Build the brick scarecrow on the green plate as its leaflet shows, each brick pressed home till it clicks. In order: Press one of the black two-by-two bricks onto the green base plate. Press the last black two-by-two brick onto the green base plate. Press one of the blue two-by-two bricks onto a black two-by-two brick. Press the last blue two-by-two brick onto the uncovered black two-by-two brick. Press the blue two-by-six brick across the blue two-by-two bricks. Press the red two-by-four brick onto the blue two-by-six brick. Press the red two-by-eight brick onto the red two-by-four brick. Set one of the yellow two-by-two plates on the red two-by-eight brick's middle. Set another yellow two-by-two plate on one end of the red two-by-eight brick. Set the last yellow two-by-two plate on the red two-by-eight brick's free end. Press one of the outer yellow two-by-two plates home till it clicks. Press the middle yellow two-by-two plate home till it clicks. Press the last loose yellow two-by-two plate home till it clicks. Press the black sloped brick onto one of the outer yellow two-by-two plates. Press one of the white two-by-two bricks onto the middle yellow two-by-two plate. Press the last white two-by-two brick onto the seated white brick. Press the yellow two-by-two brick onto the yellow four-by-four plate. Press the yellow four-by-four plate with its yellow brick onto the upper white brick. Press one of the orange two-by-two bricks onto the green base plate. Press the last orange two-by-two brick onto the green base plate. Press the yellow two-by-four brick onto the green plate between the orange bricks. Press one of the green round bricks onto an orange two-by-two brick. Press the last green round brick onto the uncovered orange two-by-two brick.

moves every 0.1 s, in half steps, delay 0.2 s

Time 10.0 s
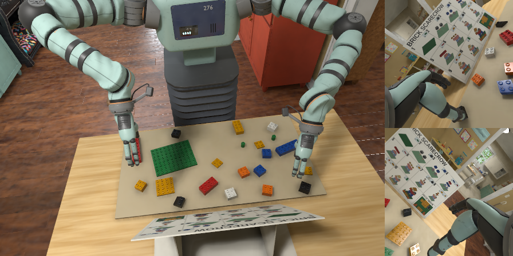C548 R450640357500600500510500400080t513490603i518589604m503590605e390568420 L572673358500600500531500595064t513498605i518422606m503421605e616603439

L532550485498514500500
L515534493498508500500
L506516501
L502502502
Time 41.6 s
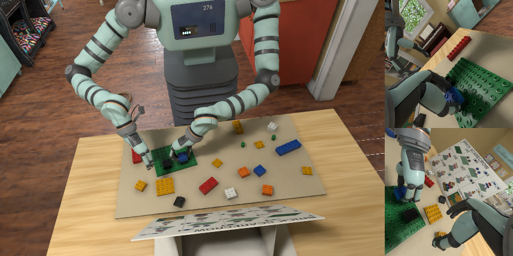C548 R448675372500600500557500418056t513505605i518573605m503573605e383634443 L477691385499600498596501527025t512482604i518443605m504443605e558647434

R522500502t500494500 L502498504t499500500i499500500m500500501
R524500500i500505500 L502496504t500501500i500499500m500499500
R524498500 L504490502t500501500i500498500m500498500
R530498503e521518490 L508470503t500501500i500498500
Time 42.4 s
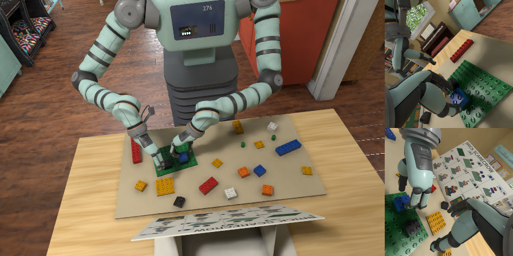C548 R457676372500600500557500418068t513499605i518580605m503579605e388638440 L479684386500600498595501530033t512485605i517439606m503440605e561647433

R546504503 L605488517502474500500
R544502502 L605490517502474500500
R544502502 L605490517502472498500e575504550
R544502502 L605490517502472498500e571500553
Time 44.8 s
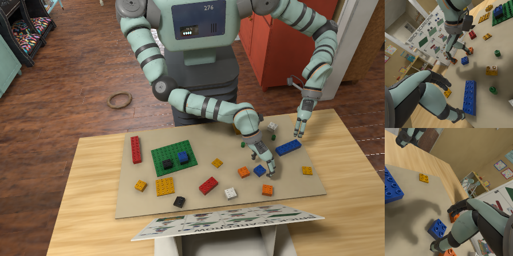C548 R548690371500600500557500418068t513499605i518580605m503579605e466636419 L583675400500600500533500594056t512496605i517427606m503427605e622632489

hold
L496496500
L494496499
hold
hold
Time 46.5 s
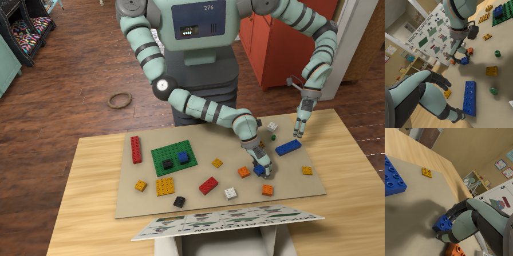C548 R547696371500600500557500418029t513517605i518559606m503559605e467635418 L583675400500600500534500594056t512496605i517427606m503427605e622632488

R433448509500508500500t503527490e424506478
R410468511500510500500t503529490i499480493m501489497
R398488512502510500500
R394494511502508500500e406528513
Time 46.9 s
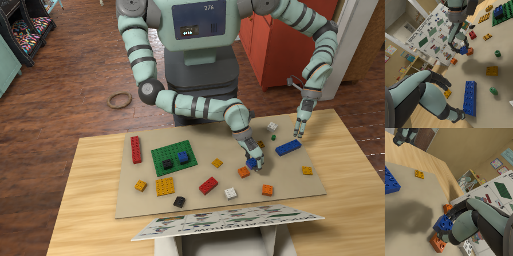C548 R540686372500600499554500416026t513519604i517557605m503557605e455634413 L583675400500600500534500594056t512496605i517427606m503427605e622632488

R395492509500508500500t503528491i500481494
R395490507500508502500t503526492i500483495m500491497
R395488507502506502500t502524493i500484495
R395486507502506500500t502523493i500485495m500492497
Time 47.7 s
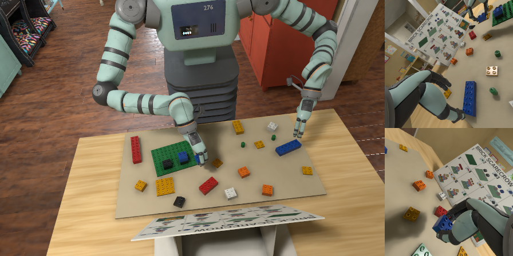C548 R491681376501600500543500410026t513518604i517557605m503557605e412639420 L583675400500600500534500594056t512496605i517427606m503427605e622632488

R398490518502514500500
R412512517502514500500t502522494i499486496m501492497
R432536513500510502500t502524493i499485495
R461542508500506502500
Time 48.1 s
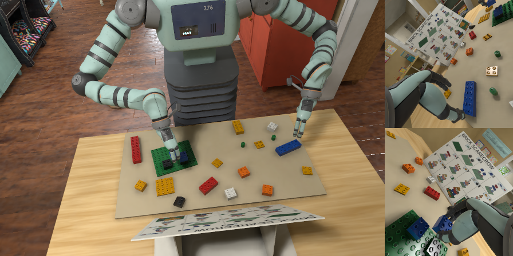C548 R469679379501600500534500406026t513518604i518556605m503557605e393633429 L583675400500600500534500594056t512496605i517427606m503427605e622632488

R485536505t502525492 L500498502
R496520502i500484495m500491497
R500504502
hold
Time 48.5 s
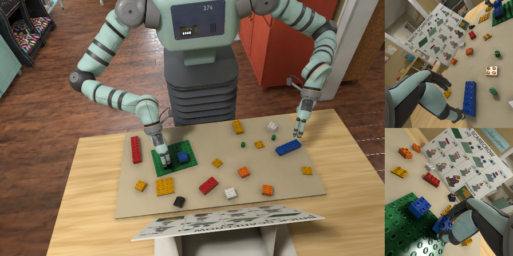C548 R462688381500600500530500405026t513518604i518556605m504557605e388635436 L583675400500600500534500594056t512496605i517427606m503427605e622632488

hold
Rt503524493i498485495
hold
Rt503522494m500492497
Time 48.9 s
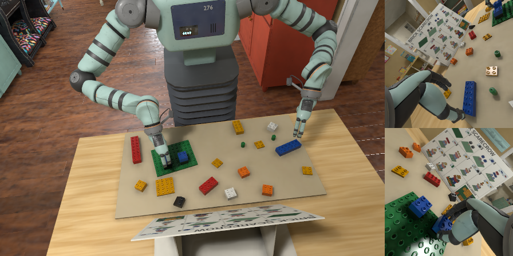C548 R462688381500600500530500405026t513518604i519556605m504557605e388635436 L583675400500600500534500594056t512496605i517427606m503427605e622632488

Ri500486496
hold
Rt501521494
R498498500
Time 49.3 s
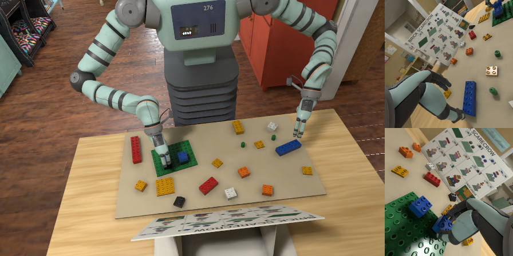C548 R462688381500600500530500405026t514518604i518556605m503556605e388635436 L583675400500600500534500594056t512496605i517427606m503427605e622632488

R496498500
Ri499487496
hold
hold
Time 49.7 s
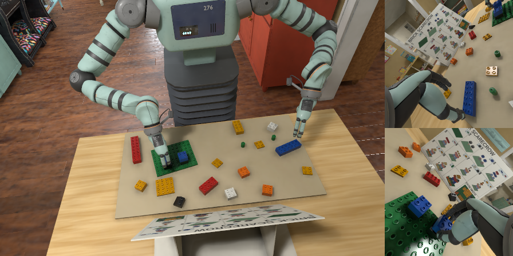C548 R462688380500600500530500405026t513518604i519556606m503557605e388635436 L583675400500600500534500594056t512496605i517427606m503427605e622632488

R500500502498498500500i499486496
R500504500498494502500
R498504502
R498502502
hold
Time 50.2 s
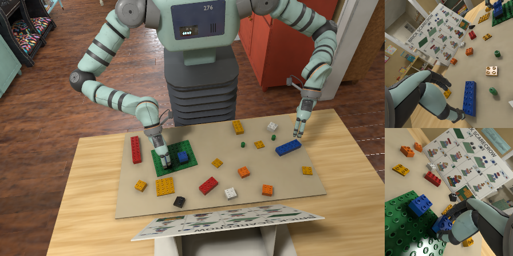C548 R462689380499600499532499405026t513518604i519556606m503557605e388635436 L583675400500600500534500594056t512496605i517427606m503427605e622632488

R500500500
hold
R502500504
R500500504
R498502504
R496502502
hold
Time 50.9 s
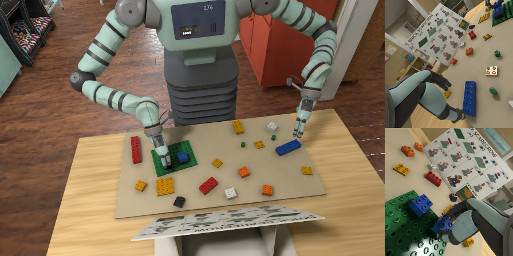C548 R462689380499600499533499406026t513518604i519556606m503556605e388635436 L583675400500600500534500594056t512496605i517427606m503427605e622632488

hold
R498506502t502523494i499486495
R500510502
R498514502
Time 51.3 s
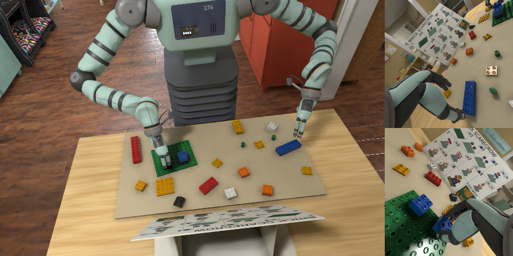C548 R462690380499600499533499406026t513518604i519556606m503556605e388635436 L583675400500600500534500594056t512496605i517427606m503427605e622632488

R498518502t502524493i499486495m500492497
R498520502t502527492i499485495
Rt502528491i499483494m500492497
R498516504t503529490i498482494m501491497
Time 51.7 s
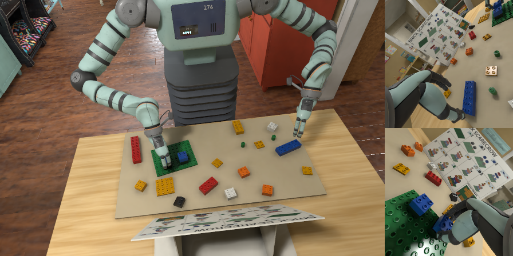C548 R462690380499600499533499406026t513517604i518555605m503556604e389636436 L583675401500600500534500594056t512496605i517427606m503427605e622632488

Rt503530490
hold
Rt502523494i500486496m500493498
R496506502t501508499i501495499m500497500
R496498502t500499500i501500500m500501500
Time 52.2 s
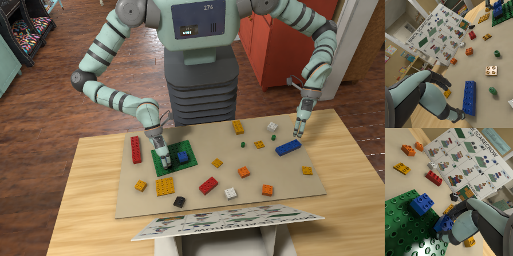C548 R462691380499600499533499406025t513518604i517556605m504556604e389636436 L583675400500600500534500594056t512496605i517427606m503427605e622632488

R498496504t500499500i500501500
R498492504500502498500t500499500i500501500m500502500
R499490506500504498500t500498500i500502500m500502500
R499490506t500495500i500507500m500506500
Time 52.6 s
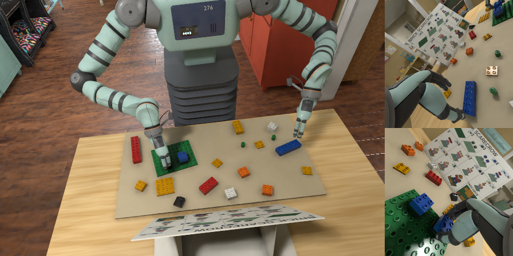C548 R462691380499600499533500406029t513515605i518557605m504557605e389636436 L583675400500600500533500594056t512496605i517427606m503427605e622632488

R500492504i500508500m500507500
R500494502502500500500t500498500
Rt500501500
hold
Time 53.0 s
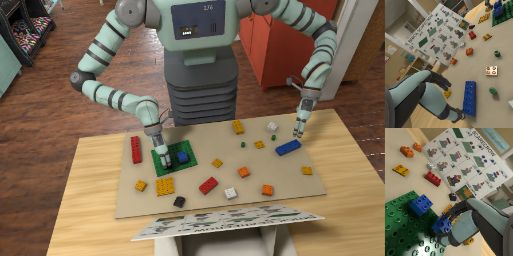C548 R462689381500600500531500405041t513511605i518565605m503564605e388636437 L583675400500600500534500594056t512496605i517427606m503427605e622632488

Rt500505500i500497500m500498500
R500498502t500510500i500491500m500492500
Rt500503500i500498500m500499500
R500498500t501512498i500493499m500496500
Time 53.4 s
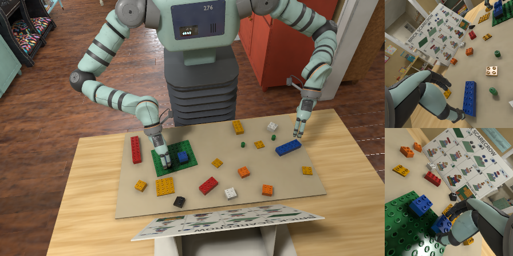C548 R462689381500600500531500405037t513514605i518564605m503564605e388635436 L583675400500600500534500594056t512496605i517427606m503427605e622632488

Rt500500499i500499500m500496500
Rt500499500i501500500
Rt500508498i500495499m500498499
Rt502522494i499488497m500497498
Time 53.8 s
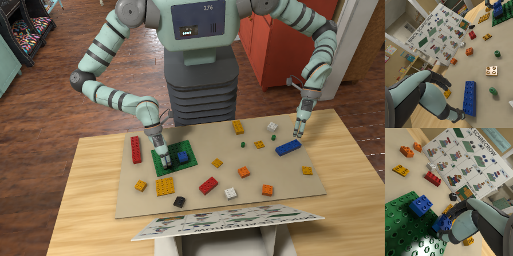C548 R462689381500600500531500405029t513518604i518561605m503560605e388635436 L583675400500600500534500594056t512496605i517427606m503427605e622632488

Rt503531489i499482494m500493497
Rt503528490m500491497
Ri499481494
hold
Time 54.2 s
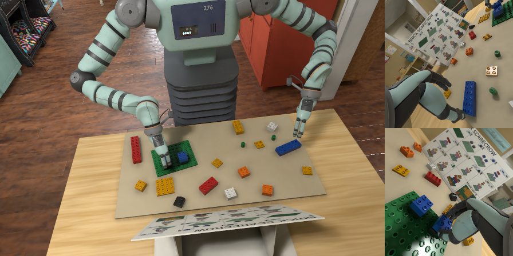C548 R462689381500600500531500405026t513521604i518560605m503560605e388635436 L583675400500600500534500594056t512496605i517427606m503427605e622632488

hold
R498494502
R498488502
hold
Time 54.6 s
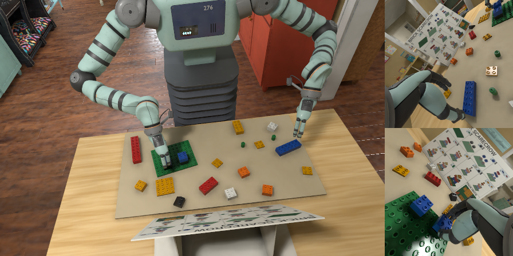C548 R462689381500600500531500405026t513521604i517560605m503560605e388635436 L583675400500600500534500594056t512496605i517427606m503427605e622632488

R500494502
hold
hold
hold
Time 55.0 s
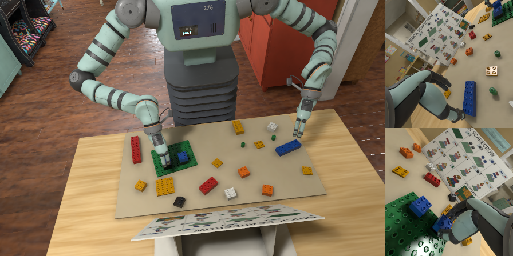C548 R462688381500600500531500405026t513521604i517560605m503560605e388635436 L583675400500600500534500594056t512496605i517427606m503427605e622632488

R496500502499496492500
R494502501500494484500
R496502502501496488500e487488507
R498502502500498496500
R498504500
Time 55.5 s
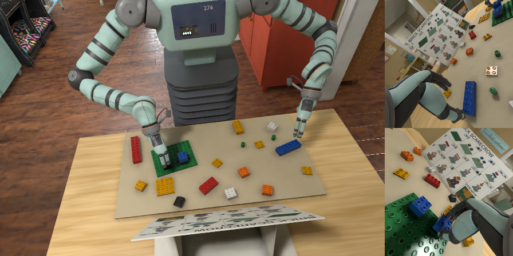C548 R462688381506600500533498406026t513521604i517560605m503560605e386634438 L583675400500600500534500594056t512496605i517427606m503427605e622632488

R500504500
hold
R500498500
hold
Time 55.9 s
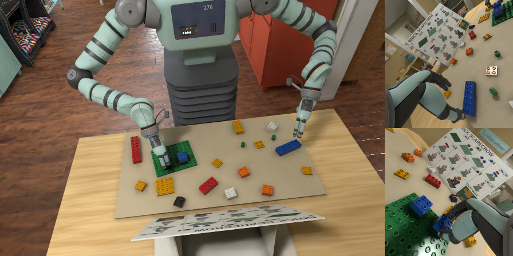C548 R461689380507600501534498406026t513521604i517560605m503560605e386633438 L583675400500600500534500594056t512496605i517427606m503427605e622632488

R502498502t502527489
R500498504
R497498506
R496498502
hold
R498500500
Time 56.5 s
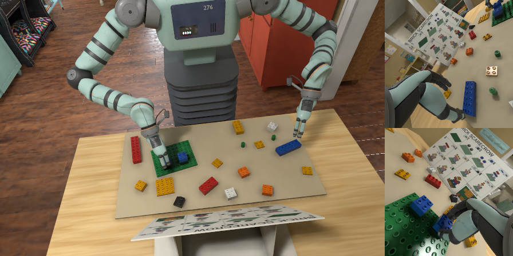C548 R462689381507600501534498406025t513522604i517560605m503560605e386633438 L583675400500600500534500594056t512496605i517427606m503427605e622632488

R500504502
R500508502
R500512502
R500516502
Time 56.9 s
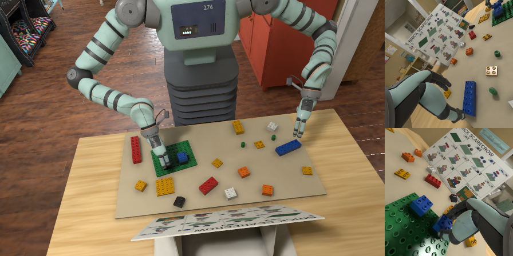C548 R461689381507600500534498406025t513522604i517560605m503560605e386633438 L583675400500600500534500594056t512496605i517427606m503427605e622632488

R500516502
hold
hold
R498506502500500500500t502521493i501486496m501493498 L498502498500492500500t500503500i500496500m500496500
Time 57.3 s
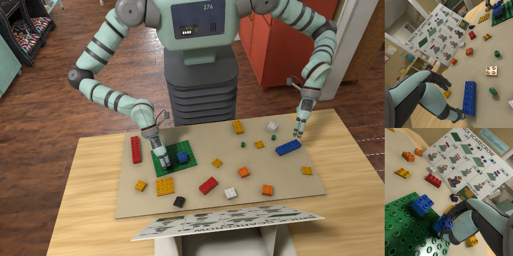C548 R461691381508600500534497406025t512521604i516559605m503559604e386634438 L583675400500600500534500594056t512496605i517427606m503427605e622632488

R498500502t501507498i500495499m500498499 L496508496500484500500t500505500i500493500m500494500
R498496502t500499500i499500500m500501500 L494510495500476500500
R500492502t500499500i499501500 L492512495500470500500
R498476502t500499500i500502500m500502500 L492516495500466500500
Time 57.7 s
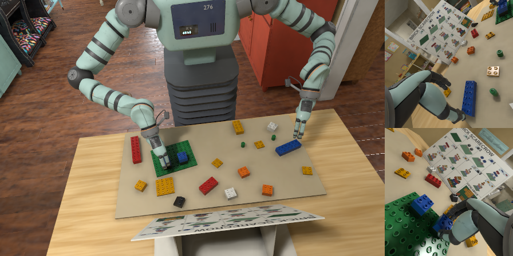C548 R461690381508600500534497406026t513521604i517560605m503560604e386634438 L583676400500600500528500596062t512498605i517423606m503423606e621634488

R492458497500498500500t500499500i500502500m500502500 L490518495498464500500m500499500
R474454481500490502500t500494500i500506500m500506500 L490518495498466498500
R453458463498484504500t500488500i501511500m500511500 L492518495500466498500
R441466452498480504500t500488500i501511500m500511500 L492518495500466500500
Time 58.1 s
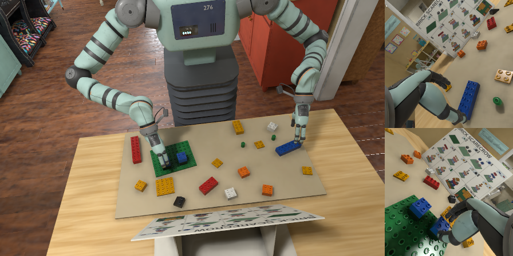C548 R461686380508600500535498406031t512518604i516562605m503562604e385631438 L581680398499600500503500600067t512500605i517420606m503421605e615642488

R433472445500478504500i501506500m500506500 L492518495500466500500
R429474443500476504500 L492518495500466498500
R431476445500476504500t500499501 L492516497500470498500
R437476449499478506500 L496518498500480500500
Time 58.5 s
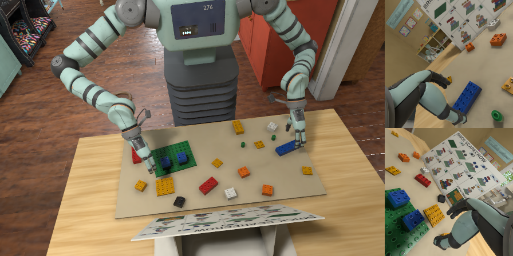C548 R448679370504600500548498412054t512506604i517573605m503573605e379618435 L580685397500600500476500597068t512501605i517420606m503420605e607650486

R446480454499482506500 L498518500500488500500
R463492468500488502500 L500510502
R479502486498492502500 L500502502
R490502495498496502500
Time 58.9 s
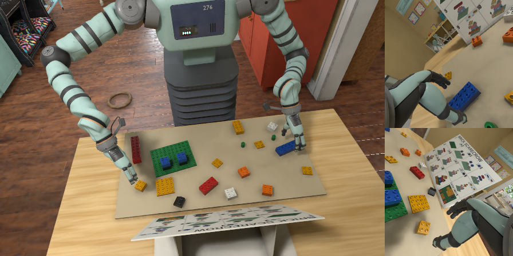C548 R434674358501600500562500422055t512505605i517573605m503573605e378608432 L578689396500600500460500592068t512501605i517420606m503420605e600656485

R498500500
hold
hold
hold
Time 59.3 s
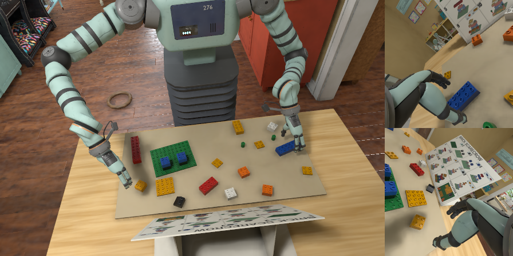C548 R431675355500600500565500424055t512505605i517573605m503573605e378609431 L578690396500600500460500592068t512501605i517420606m503420605e600656485

hold
R502498504 L502498502
L504498500
R502496502
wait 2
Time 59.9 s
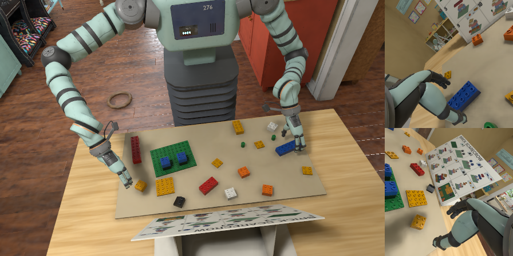C548 R431675355500600500565500424055t512505605i517573605m503573605e378609431 L579690396500600500460500592068t512501605i517420606m503420605e600656485

L502516502t501498500i500501500m500502500
L502532500t501492500i500507500m500508500
L502528500t500488500i500511500m500512500
L502516502t500489500i500510500m500512500
L500508504t500489500i500510500m500512500
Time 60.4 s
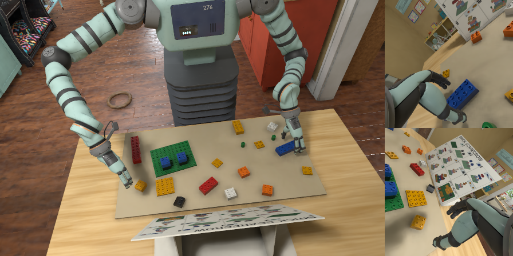C548 R431675355500600500565500424055t512505605i517573605m503573605e378609431 L579694395500600501460499592062t513498605i517423606m503423605e599656485

Lt500490500i500511500m500512500
Lt500490500i500512500m500508500
L500494502t500492500i500507500m500506500
L498476500t500497499i500504499m500503499
